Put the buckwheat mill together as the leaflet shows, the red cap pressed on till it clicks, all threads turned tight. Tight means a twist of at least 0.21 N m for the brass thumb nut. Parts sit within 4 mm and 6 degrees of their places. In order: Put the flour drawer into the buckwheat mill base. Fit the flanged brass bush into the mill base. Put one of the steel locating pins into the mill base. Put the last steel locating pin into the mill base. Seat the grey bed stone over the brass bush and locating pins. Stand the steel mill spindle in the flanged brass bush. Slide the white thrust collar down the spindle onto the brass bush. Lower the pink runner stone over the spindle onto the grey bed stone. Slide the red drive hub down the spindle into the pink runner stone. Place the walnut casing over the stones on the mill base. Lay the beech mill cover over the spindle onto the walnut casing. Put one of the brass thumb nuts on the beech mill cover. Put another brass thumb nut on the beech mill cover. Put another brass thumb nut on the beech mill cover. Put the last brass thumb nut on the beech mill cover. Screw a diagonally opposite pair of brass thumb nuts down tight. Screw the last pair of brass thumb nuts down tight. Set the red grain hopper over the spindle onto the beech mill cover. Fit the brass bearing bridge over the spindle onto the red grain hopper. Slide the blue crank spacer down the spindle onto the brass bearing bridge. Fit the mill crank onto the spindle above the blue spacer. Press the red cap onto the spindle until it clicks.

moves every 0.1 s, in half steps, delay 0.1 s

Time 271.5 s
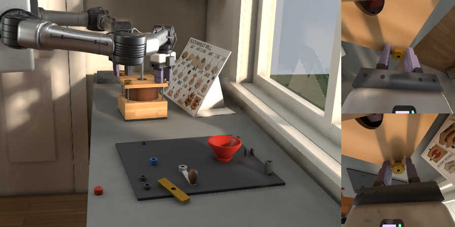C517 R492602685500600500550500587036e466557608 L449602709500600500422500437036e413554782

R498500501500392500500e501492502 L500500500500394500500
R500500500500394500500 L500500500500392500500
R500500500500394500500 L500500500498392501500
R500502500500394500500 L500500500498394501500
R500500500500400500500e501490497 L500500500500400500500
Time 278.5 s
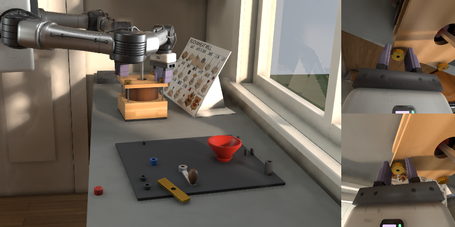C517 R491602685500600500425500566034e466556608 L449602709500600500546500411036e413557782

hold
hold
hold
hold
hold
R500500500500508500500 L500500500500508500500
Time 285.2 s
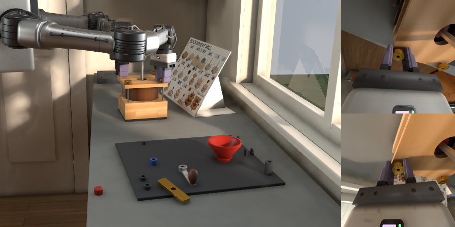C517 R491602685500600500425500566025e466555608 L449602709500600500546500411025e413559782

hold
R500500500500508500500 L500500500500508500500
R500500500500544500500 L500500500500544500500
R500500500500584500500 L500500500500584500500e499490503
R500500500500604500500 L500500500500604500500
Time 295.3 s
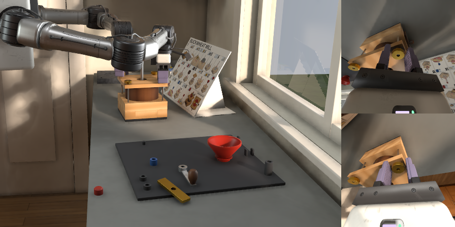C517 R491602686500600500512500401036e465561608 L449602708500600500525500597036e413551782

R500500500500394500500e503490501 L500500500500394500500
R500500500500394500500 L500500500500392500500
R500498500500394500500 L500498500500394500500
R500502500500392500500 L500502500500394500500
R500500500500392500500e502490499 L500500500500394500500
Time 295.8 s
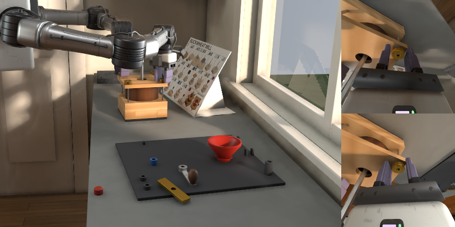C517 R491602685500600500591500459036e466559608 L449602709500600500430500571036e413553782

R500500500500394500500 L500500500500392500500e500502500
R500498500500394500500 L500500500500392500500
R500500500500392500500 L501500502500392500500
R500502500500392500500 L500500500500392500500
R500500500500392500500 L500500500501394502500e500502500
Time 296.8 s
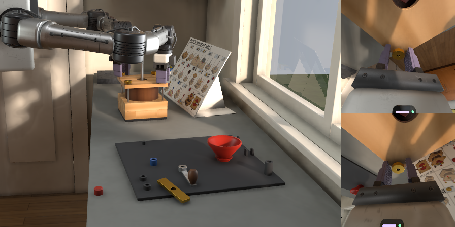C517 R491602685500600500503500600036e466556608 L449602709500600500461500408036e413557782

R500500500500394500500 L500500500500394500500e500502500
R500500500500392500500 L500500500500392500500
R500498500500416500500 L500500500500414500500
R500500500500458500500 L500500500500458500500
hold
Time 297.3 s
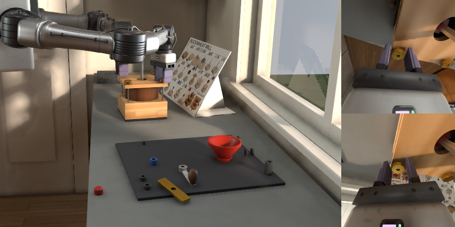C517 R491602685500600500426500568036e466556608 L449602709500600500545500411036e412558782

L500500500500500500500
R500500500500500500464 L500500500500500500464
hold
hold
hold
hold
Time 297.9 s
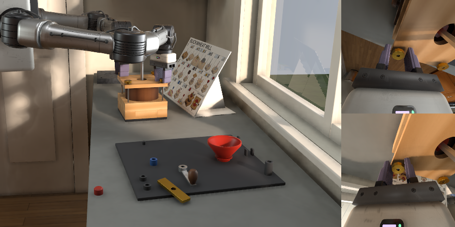C517 R491602685500600500425500566026e466556608 L449602709500600500546500411028e413558782

hold
hold
hold
R500500500500524500500 L500500500500524500500
R500500500500566500500e500498500 L500500500500566500500
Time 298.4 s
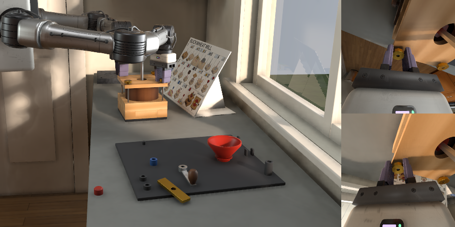C517 R491602685500600500429500571025e466556608 L449602709500600500540500408025e413558782

R500500500500596500500 L498500501500596500500
R500500500500606500500 L498500501500604500500
R500500500500606500500e500502500 L498500501500606500500
R500500500500606500500 L498500501500608500500
R500500500500608500500 L498500501500608500500
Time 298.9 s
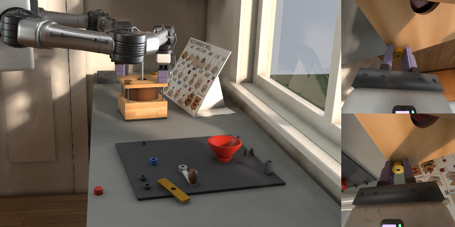C517 R491602685500600500514500599025e466556608 L449602708500600500451500413025e413556782

R500500500500608500500 L498500501500608500500e502488499
R500498500500608500500 L499500503500608500500
R500498500500606500500e500500500 L499500503500606500500
R500498500500608500500 L499500503500606500500
R500498500500608500500 L501500502500608500500
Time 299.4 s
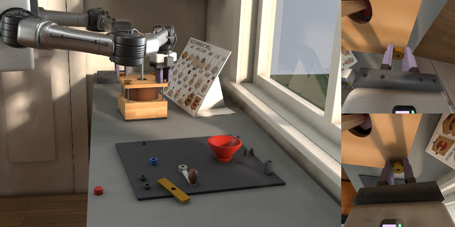C517 R491602686500600500590500543025e466558608 L449602708500600500400500492025e413554782

R500498500500608500500 L501500502500608500500
R500498500500606500500e500502500 L501500502500608500500e499490503
R500498500500606500500 L501500502500606500500
R500498500500608500500 L501500502500606500500
R500498500498608501500 L501500502500608500500
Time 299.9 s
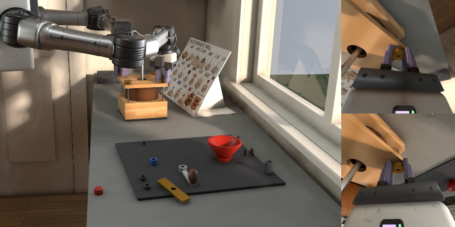C517 R492602686500600500586500449025e466560608 L449602708500600500438500579025e413553782

R498498501498606501500e499500498 L501500502500608500500
R498498501500608500500 L501500502500608500500
R498498501500608500500 L503500501500606500500e499490503
R498498501500584500511 L503500501500584500511
R498498501500542500500 L503500501500542500500
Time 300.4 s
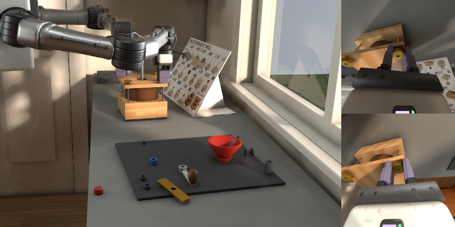C517 R492602685500600500516500401025e466560608 L449602709500600500520500598025e413552782

hold
hold
hold
hold
R500500500500476500500 L499498498500476500500
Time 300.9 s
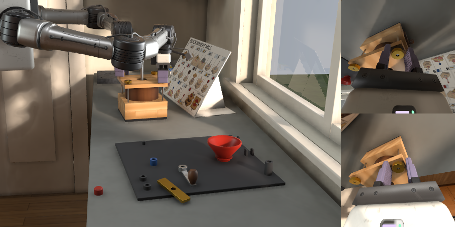C517 R491602686500600500506500400036e466561608 L449602709500600500530500595036e413551782

R500500500500434500500 L497498499500436500500
R500500500500404500500 L500500500500404500500
R502500499500394500500 L500500500500394500500e500504500
R500500500500394500500 L500500500500394500500
R500500500500392500500 L500500500500392500500
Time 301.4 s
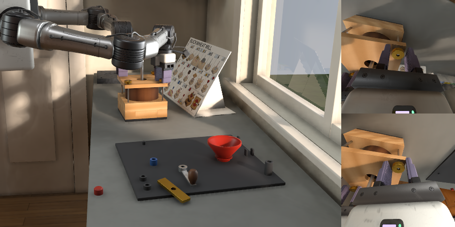C517 R491602686500600500575500434036e466560608 L449602709500600500454500589036e413552782

R500500500500392500500e502488499 L500502500500392500500e500502500
R500500500500394500500 L500500500500392500500
R500500500500392500500 L500498500500392500500
R500500500500392500500 L500500500500394500500
R500500500500394500500 L500500500500394500500
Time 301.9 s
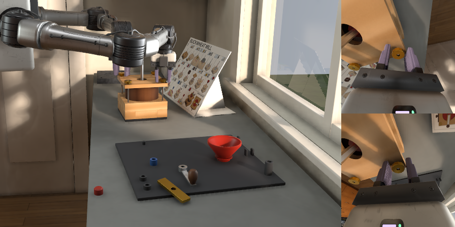C517 R491602686500600500596500527036e466558608 L449602709500600500401500510036e413554782

R500500500500394500500e502490499 L500500500500394500500e498502501
R500500500500392500500 L500500500500392500500
R500500500500392500500 L500500500500392500500
R500500500500394500500 L500500500500392500500
R500500500500394500500e502492499 L500502500500394500500e499504498
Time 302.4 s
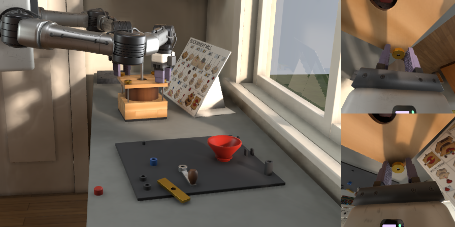C517 R491602686500600500532500595036e466557608 L449602709500600500436500423036e413556782

R500500500500416500500 L500500500500416500500
R500500500500458500500 L500498500498458501500
hold
L500500500500500500500
R500500500500500500464 L500500500500500500464
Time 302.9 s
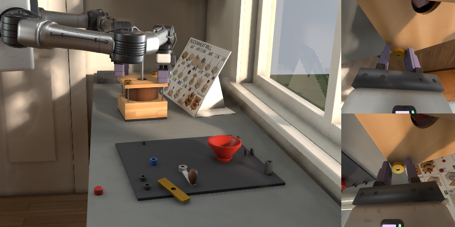C517 R491602686500600500494500600036e466556608 L449602709500600500470500405036e413556782

hold
hold
hold
hold
hold
R500500500500524500500 L500500500500524500500
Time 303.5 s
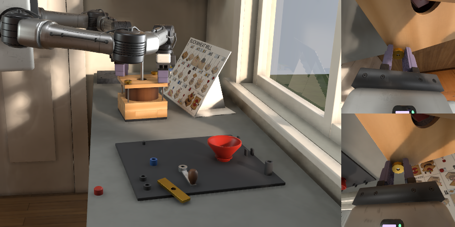C517 R491602685500600500494500600025e466556608 L449602709500600499470499405025e413556782

R500500500500566500500 L500500500500566500500
R500500500500596500500 L500500500500596500500
R500500500500606500500e500500500 L500500500500606500500
R500500500500608500500 L500500500500608500500
R500500500500606500500 L500500500500608500500e502488499
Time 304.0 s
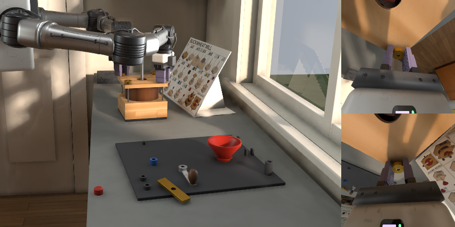C517 R491602685500600500560500580025e466557608 L449602709500600500415499447025e413555782

R500500500500606500500 L500500500500608500500
R500500500500608500500 L500500500499608498500
R500500500500608500500 L500500500499608498500
R500500500499608498500e500500500 L500500500500606500500
R500500500499608498500 L500500500500606500500
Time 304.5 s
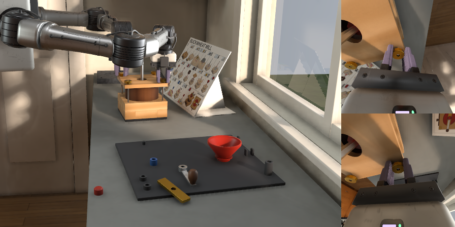C517 R491602685500600500600500495025e466559608 L449602709499600500409500541025e413553782

R500500500500608500500 L500500500499608498500e499488503
R500498500500608500500 L500500500499610498500
R500498500500608500500 L500500500500610500500
R498498501500588500500 L500500500500588500500
R500500500500548500500 L500500500500548500500
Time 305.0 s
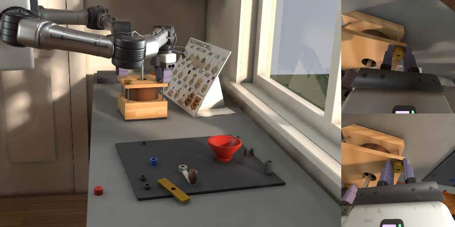C517 R491602685500600500554500416026e466560608 L449602709500600500480500598026e413552782

hold
R500500500
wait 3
L500502500
hold
hold
R500500500500546500500 L500502500500544500500
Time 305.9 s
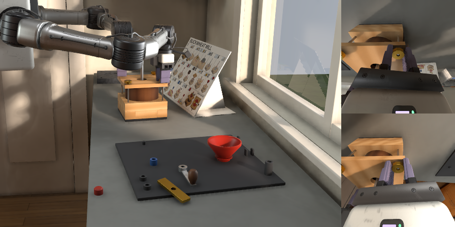C517 R491602685500600500544500410027e466561608 L449602709500600500492500600026e413552782

R500500500500582500500e501502502 L500502500500580500500
R500500500500564500500 L498502501500564500500
R500500500500526500500 L498502501500526500500
hold
hold
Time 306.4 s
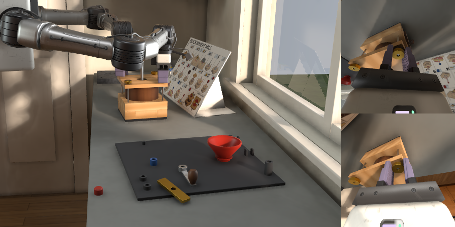C517 R491602685500600500506500400026e466561608 L449602708500600500531500595025e413552782

hold
Le499526498
Le494558501
Le493574494
Le493576488
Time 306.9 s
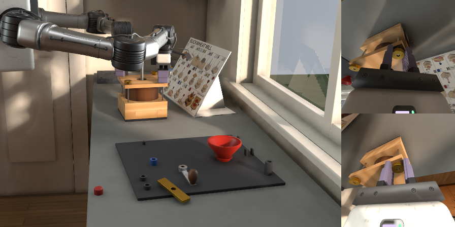C517 R491602685500600500506500400026e466561608 L449602709500600500531500595025e412561781

Le491578484
Le489576481
Le489576474
Le490558478
hold
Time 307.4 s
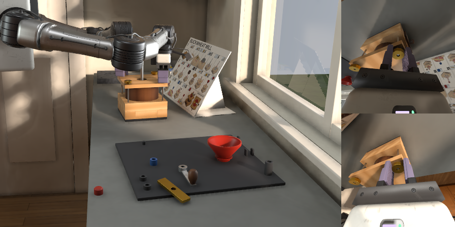C517 R491602685500600500506500400026e466561608 L449602709500600500532500595025e410579776

hold
R500500500500498500512 L500502500498496501512
L499502503e501490506
hold
R500496500 L499498503500496500500
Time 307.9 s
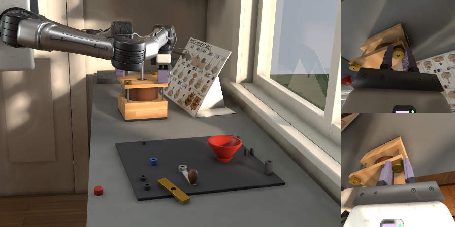C517 R492602685500600500506500400035e466561608 L449602709500600500531500595033e410578777

R498480501500500500500 L500480500e507474506
R499462498500500500490 L502460499500498500540e513448510
R505458491500498500500 L502452504500494500540e513436514
R511464480500494500500 L498458505499488503540e508442514
R518482453500488500500 L495472509500480504539e503450516
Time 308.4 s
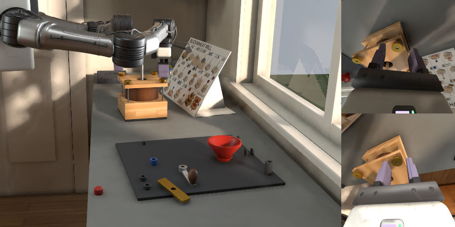C517 R492594683500600500508500400034e466557606 L449594709499600500526500597064e412567780

R529498426500482500500 L495484513500470504500e499454518
R538510407500478500500 L495490518500464504500e496450521
R540514402500476500500 L495494518501462506500e495464518
R540518402500476500500 L495496519501462506500e493484514
R539520400500476500500 L495498518501462506500
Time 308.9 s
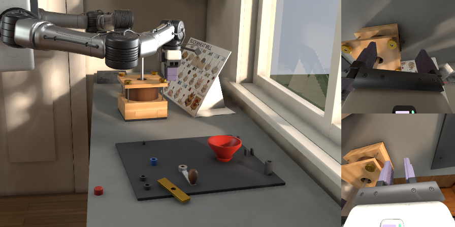C517 R501596660500600500527500404028e461557589 L447591714494600499495500600094e411557785

R539522400500474500500 L493498518499462507500
R540520402500474500500 L493500518499462507500
R540522403498476501500 L495500518498464505500
R540520402500476500500e477492458 L495500518498464505500
R540520402500476500500 L495500518498462505500
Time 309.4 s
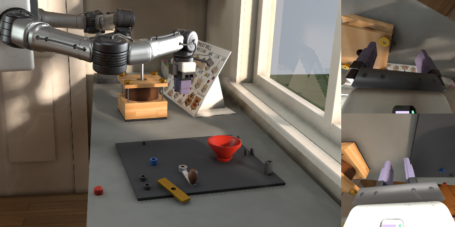C517 R512602634499600500549501413028e454557576 L446591719490599495461501592094e408559789

R540520402499476498500 L494500516498462505500
R540522402499476498500 L495500518498462505500
R540522402500476500500 L495500518496462506500
R540522402500474500500 L495500518495464504500
R539522404499474498500 L497498517495464504500
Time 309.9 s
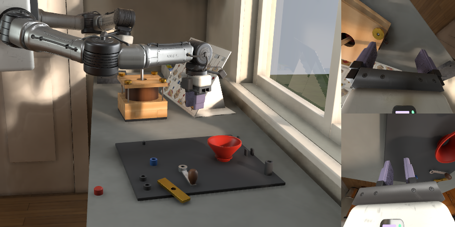C517 R522608608499600501567501426028e450558570 L444591723488599488432500573094e403561794

R537524410499478498500 L497498517495462504500
R533524416498480501500 L495500518495462504500
R528524431500482500500 L495500518495462504500
R524522446499486498500 L497500517495462504500
R516520462499490498500 L497498517495462502500
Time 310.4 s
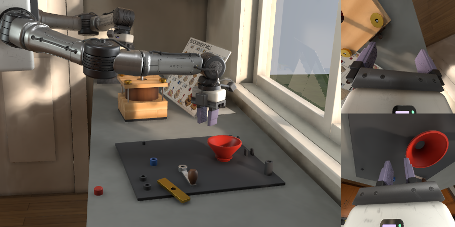C517 R530614587499600500579501439028e450560571 L443590727490597480411500545094e398562799

R510518478 L497500517495464502500
R505512491500496500500 L497500517495464502500e477498521
L497500517495462502500
L497498517494462501500
L497500517494462501500
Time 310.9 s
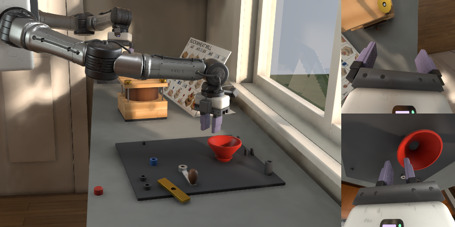C517 R532616584499600500581501441028e451561573 L442590732497596473401500512094e392563805

L497498517496462500500
R500500500 L497498517496464500500e476514515
L497500519494464501500e472518517
L497500519493462499500
L497500519495462498500
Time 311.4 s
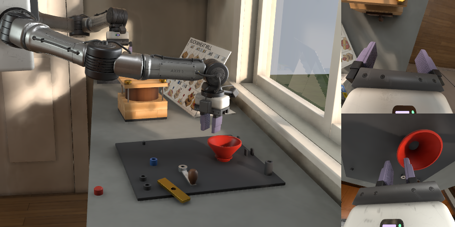C517 R531616584499600500581501441028e451561572 L442590737507594468403500477094e384566810

L497500519495462498500
L499498518495462498500
L499498518495462498500
L497500519495462498500
L497500519495464498500
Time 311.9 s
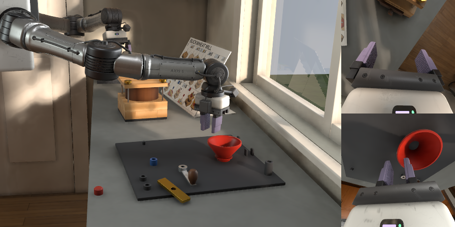C517 R532616584500600500581501441028e451561572 L441590742520593468417499445094e377567814

L498500521496464495500
L498498521496462495500
L498498521496462495500
L498500521496462495500
L498500521498462496500
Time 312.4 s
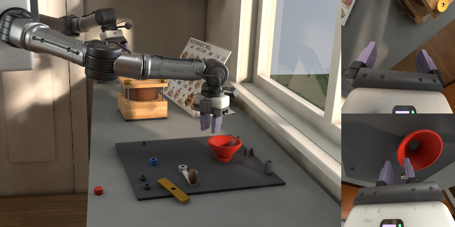C517 R531616584499600500581501441028e451561572 L441590747534590474441499420094e371568817

L497500519498462496500
L498500521498462495500
L496500521498464495500
L496502521498464495500
L497504519498466495500
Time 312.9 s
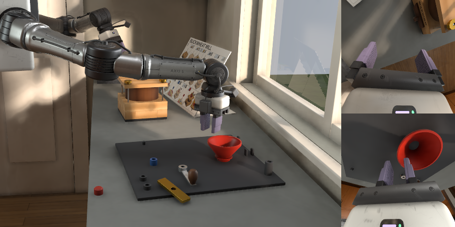C517 R531616584499600500581501441028e451561572 L440590752545588486471499404094e367568819

L498508516500472496500
L499510513501478497500
L500514509499484498500
L499514507499490498500
hold
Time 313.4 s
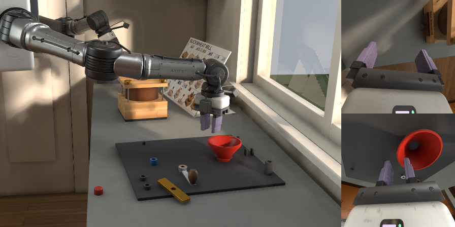C517 R532616584500600500581501441028e451561572 L440593756549587494490499401094e365571819

L500502500500498500500
hold
L500500500
R500504500e500494500
R501518502
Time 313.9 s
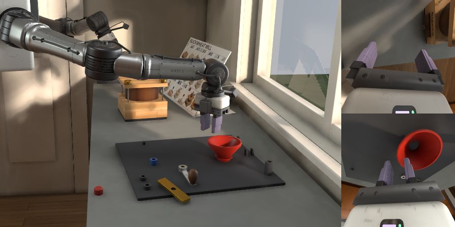C517 R532617584500600500581501441028e451561572 L439593756549587495491499400094e365571819

R503534503
R503538503
R501530502499500498500
R500516500
hold
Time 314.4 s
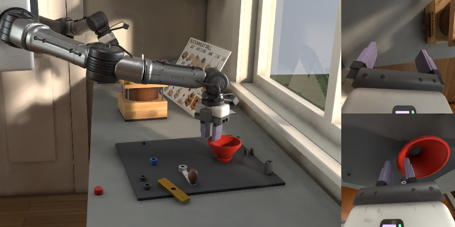C517 R532624584500600500581500441028e452563574 L439593756549587495491499400094e365571819

hold
R501500502500500500472
hold
hold
hold
hold
